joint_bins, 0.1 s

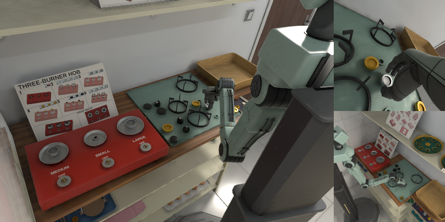R joints 13 8 110 0 -81 -1, 604 -101 42, -1 0 -100, 98 -21 -1, 44, tips 20 26 148, 30 89 150, 8 90 149, -13 48 79. Torso joints 679. Base. Camera -385 467 909, 72 -23 -65, -22 -97 9

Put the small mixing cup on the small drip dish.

128 128 127 128 130 128 106 128 125 128 128 130 128 128 128 128 128 129 129 128 128 128 128
